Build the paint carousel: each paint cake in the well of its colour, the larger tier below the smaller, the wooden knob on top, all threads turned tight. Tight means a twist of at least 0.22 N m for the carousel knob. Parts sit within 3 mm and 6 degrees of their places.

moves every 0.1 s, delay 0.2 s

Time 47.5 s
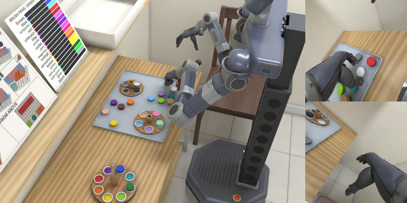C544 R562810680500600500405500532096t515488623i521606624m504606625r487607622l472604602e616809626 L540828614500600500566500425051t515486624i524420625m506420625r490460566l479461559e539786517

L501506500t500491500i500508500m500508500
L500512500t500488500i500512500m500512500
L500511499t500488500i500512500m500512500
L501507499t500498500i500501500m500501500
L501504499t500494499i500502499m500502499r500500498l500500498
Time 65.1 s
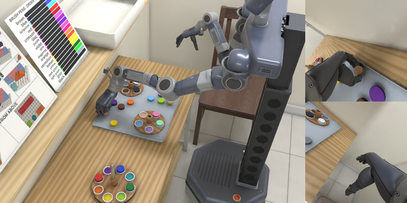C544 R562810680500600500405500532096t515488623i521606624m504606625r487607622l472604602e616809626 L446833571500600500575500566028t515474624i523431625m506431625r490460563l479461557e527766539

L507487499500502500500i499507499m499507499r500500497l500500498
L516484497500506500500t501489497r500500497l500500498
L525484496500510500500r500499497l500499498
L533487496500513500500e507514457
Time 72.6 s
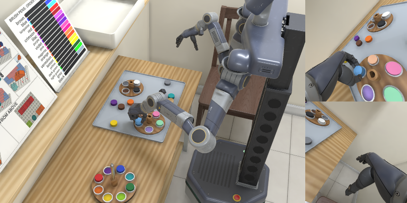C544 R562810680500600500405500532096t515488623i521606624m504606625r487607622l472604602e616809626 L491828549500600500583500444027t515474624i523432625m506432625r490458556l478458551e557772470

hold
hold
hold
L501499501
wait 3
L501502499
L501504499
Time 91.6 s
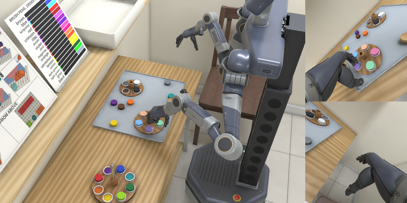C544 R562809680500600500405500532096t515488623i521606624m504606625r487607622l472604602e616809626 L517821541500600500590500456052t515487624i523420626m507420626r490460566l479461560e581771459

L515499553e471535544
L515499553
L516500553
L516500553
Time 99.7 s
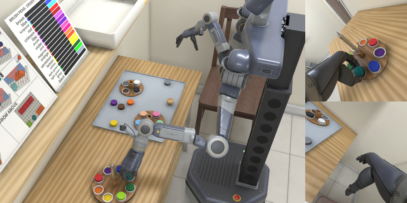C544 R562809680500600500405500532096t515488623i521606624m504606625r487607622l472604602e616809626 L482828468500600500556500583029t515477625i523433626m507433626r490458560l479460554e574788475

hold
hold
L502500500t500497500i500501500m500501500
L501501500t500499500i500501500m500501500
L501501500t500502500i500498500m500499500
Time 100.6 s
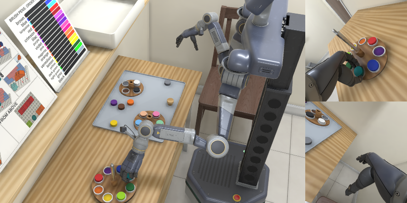C544 R562809680500600500405500532096t515488623i521606624m504606625r487607622l472604602e616809626 L482829468500600500556500583034t515479625i524431626m507430626r490458560l479460554e574789475

L510482536500504500500t500505499m500492499r500500503e498501502
L512489545500504500500t500502500i500496500r500500502l500500502e498504505
L512496549500504500500m499499500r500500502e495507509
L507499551500505500500r500500502l500500502e489506512
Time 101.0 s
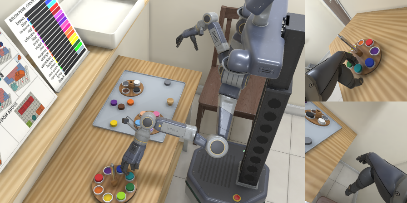C544 R562809680500600500405500532096t515488623i521606624m504606625r487607622l472604602e616809626 L484822477500600500558500581051t515486624i524420625m507420625r490459562l479460556e574789475

L500499552500505500500i500501500e482503513
L494499551500505499500e475499514
L490500550500505499500r500501501l500500501e470497516
L487500549500504500500e468495518
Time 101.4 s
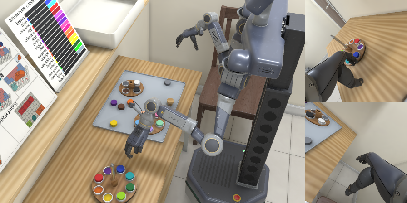C544 R562809680500600500405500532096t515488623i521606624m504606625r487607622l472604602e616809626 L487821499499600500564501577053t515487625i524419626m506419625r490459565l478460558e570791480

L484499548500504500500r500501501e467493520
L483499548501505500500l501501501e467492522
L482499548501505501500e468491525
L482499547500504501500e469489528
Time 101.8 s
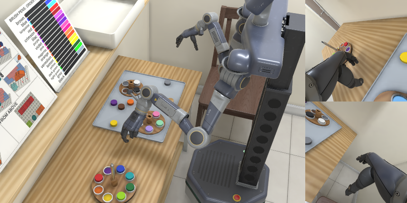C544 R562810680500600500405500532096t515488623i521606624m504606625r487607622l472604602e616809626 L482822521501600499569500573052t515487625i524420626m506419625r490460566l478460559e556789488

L482499548500505500500e471488530
L482499548501505500500e473487532
L482499547501504501500
L482499547500505501500
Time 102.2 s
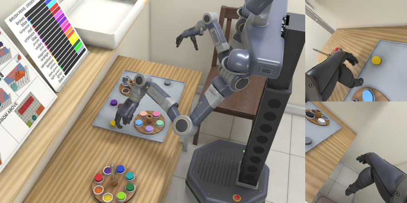C544 R562810680500600500405500532096t515488623i521606624m504606625r487607622l472604602e616809626 L474822543501600499574500567052t515487625i524420626m506419625r490460566l479461560e542784501

L483499547500505500500
L483500547500505500500
L482501547500504501500
L483504545501504501500
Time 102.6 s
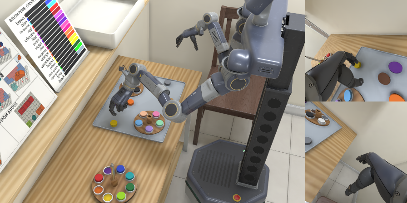C544 R562810680500600500405500532096t515488623i521606624m504606625r487607622l472604602e616809626 L466822564501600500579500562052t515487625i524420626m506419625r490460566l479461560e533778518

L485508541501504501500
L489511528500503501500
L495511514
L498508504
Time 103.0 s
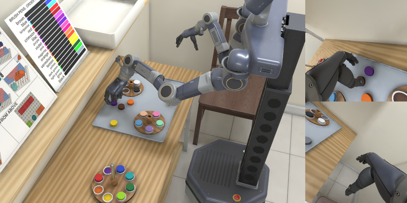C544 R562810681500600500405500532096t515488623i521606624m504606625r487607622l472604602e616809626 L458824585500600500582500557052t515487625i524420626m506419625r490460566l479461560e529771538

L500505499
L501502498
L501501498
hold
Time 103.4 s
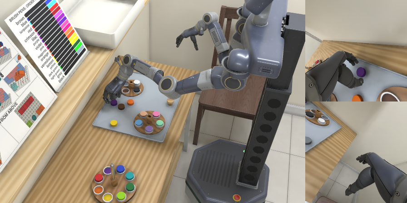C544 R562810680500600500405500532096t515488623i521606624m504606625r487607622l472604602e616809626 L457828589500600499583500556052t515487625i524420626m506419625r490460566l479461560e530769544

hold
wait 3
L501499498
hold
hold
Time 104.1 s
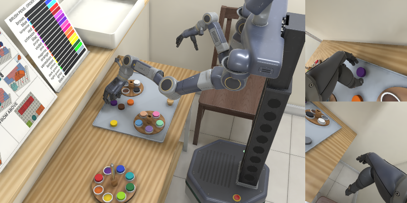C544 R562810680500600500405500532096t515488623i521606624m504606625r487607622l472604602e616809626 L457828589500600500583500556052t515487625i524420626m506419625r490460566l479461560e530769543

hold
L501506500t500492500i500509500m500509500
L501512500t500488500i500512500m500512500
L502511499t500488500i500513500m500512500
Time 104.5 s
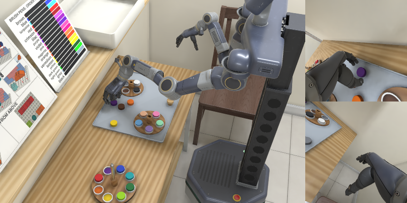C544 R562810680500600500405500532096t515488623i521606624m504606625r487607622l472604602e616809626 L456829588500600500583500556048t515485625i524422626m506421625r490460566l479461560e530770544

L501507499501501500500t500496500i500506500m500505500
hold
Lt501496499i500503499m500501499r500500499l500500499
Lt501491498i499504499m500503499r500500497l500500497
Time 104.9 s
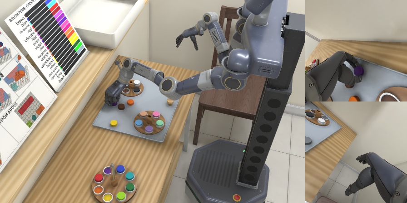C544 R562810681500600500405500532096t515488623i521606624m504606625r487607622l472604602e616809626 L457833589500600500583500555030t515477625i524432626m506432626r490460566l479461560e531771544

L501499499t501489497i499505498m500504498
L501492497500499500500t501489498i499506499m500505499r500500497l501500497e496495497
L501484491500497500500r500500497l501499497
L501478475500494500500t501492498m500504499
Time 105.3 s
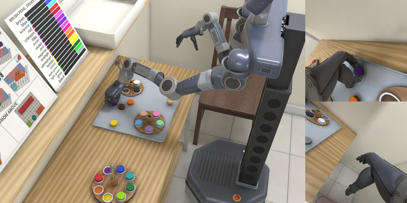C544 R562810681500600500405500532096t515488623i521606624m504606625r487607622l472604602e616809626 L457832588500600500583500556028t515475624i524432625m506432625r491460563l479461557e530770543

L502478460500490500500t501493499i499505499r500500497l500500498
L502485450500488500500l500500498
L502493446500487500500t501491498i499506498r499499497
L502498445500487499500t501490498l500499498e503506468
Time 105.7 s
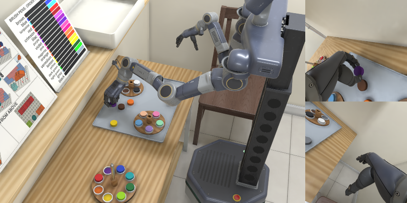C544 R562810680500600500405500532096t515488623i521606624m504606625r487607622l472604602e616809626 L457824573500600500575500566028t515476625i524433626m506433625r491460559l479460554e529772530

L502499446500487500500t500492498i500504499m500503499e504505470
L503500446500487500500r500498499l500499499e506505472
L502500446500487500500e507505474
L502499445499488500500i499505499e507504476
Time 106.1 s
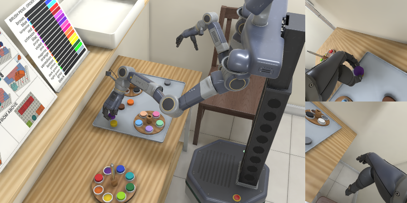C544 R562810680500600500405500532096t515488623i521606624m504606625r487607622l472604602e616809626 L457823552500600501562500579028t515476624i524433626m506433625r490459557l479459552e530775519

L502499446499488500500e507503477
L502499446500487500500e507501479
L503500446500487500500e506500481
L503499446500487500500e506499482
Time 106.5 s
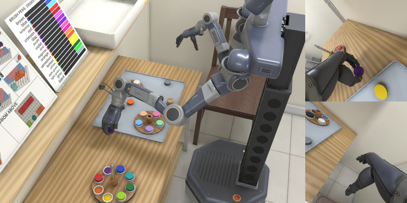C544 R562810680500600500405500532096t515488623i521606624m504606625r487607622l472604602e616809626 L457823524500600500543500590028t515476624i524433626m506432625r490458557l478459552e534777505

L502499446500487500500e504497484
L502499446499487500500e503495485
L502500446499488500500e502494487
L502500447500488500500e501493489
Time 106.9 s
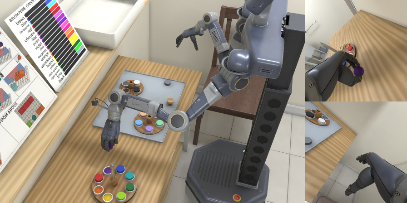C544 R562810680500600500405500532096t515488623i521606624m504606625r487607622l472604602e616809626 L457824503500600501527499596028t515476624i524433626m506432625r490458557l478459552e537776498

L502501451500488500500e499492491
L502503464500492500500e498494494
L502504478500496500500e499496497
L502504490
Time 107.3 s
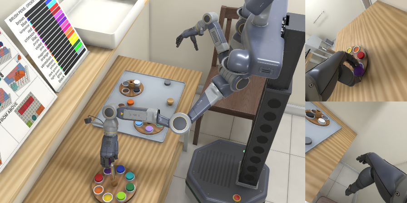C544 R562810680500600500405500532096t515488623i521606624m504606625r487607622l472604602e616809626 L457824481500600501509499600028t515476624i524433626m506432625r490458557l478459552e537774493

L501503497
hold
L501500501499500501500
L501499501
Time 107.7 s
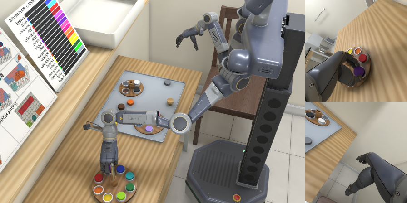C544 R562809680500600500405500532096t515488623i521606624m504606625r487607622l472604602e616809626 L457827476501600501507499600028t515476624i524433626m506432625r490458557l478459552e537773492

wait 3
L501499501
L501499502
hold
hold
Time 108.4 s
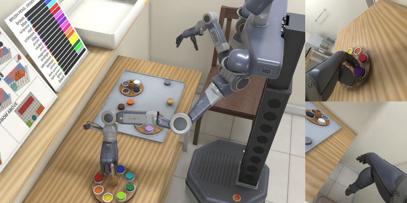C544 R562810680500600500405500532096t515488623i521606624m504606625r487607622l472604602e616809626 L457827477500600500507500600028t515476624i524433626m506432625r490458557l478459552e537773492

hold
L502500500
L503502499
L503504499t502492499l500500501
L502505500
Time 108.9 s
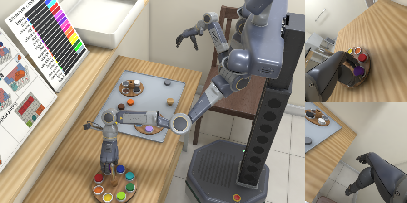C544 R562810680500600500405500532096t515488623i521606624m504606625r487607622l472604602e616809626 L457827477500600500507500600028t515476624i524433626m506432625r490458557l478459552e538773492

hold
hold
L501499500
hold
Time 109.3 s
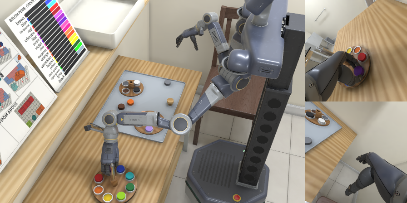C544 R562810680500600500405500532096t515488623i521606624m504606625r487607622l472604602e616809626 L458829477500600500507500600028t516476625i524433626m506433625r490458557l478459552e538774492

Lt500494499i499504499m500502500
L501500500t500498500i500501500m500501500
L501500500500500499500t500501500i500499500m500499500
L501500501t500502500i500498500m500498500
L501498502t500503500i500497500m500496500
L502492504500501501500t500504500i500496500m500495500
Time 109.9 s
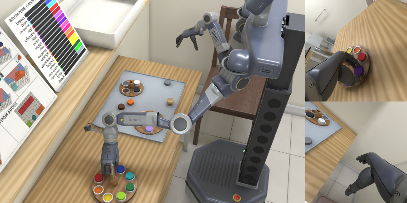C544 R562809680500600500405500532096t515488623i521606624m504606625r487607622l472604602e616809626 L458829476501600500507500600030t515477625i524432626m506432625r490458557l478459552e538774493

L502485509500503501500t500510500i500488500m500490500r500501504l501502502
L503483523500508500500t500508500i500490500l501502503
L504483538500514500500l500501502
L504488548500518500500t500501500r500500502l500500502
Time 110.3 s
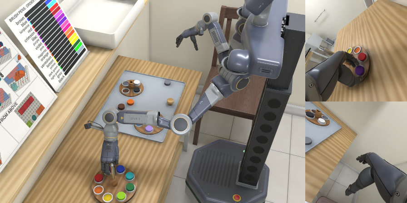C544 R562809680500600500405500532096t515488623i521606624m504606625r487607622l472604602e616809626 L458826479500600500509500600042t515482625i524426626m506425626r490458558l478459553e538774492

L505494551500519499500r500500502e503507504
L505498552500518500500l500500502e501505506
L505499551500518500500r500500502e500505508
L504499550501518500500r500500502l500500502e498505510
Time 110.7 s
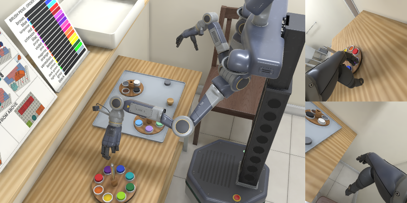C544 R562810680500600500405500532096t515488623i521606624m504606625r487607622l472604602e616809626 L460821501500600500537500593052t515487625i524419626m506420626r490459562l478461556e541779493

L504500551501518500500r500500502e497504511
L505499551500519500500l501500502e495502512
L505499551500519500500r500501501e494501513
L504499551501518500500r500501501e493500514
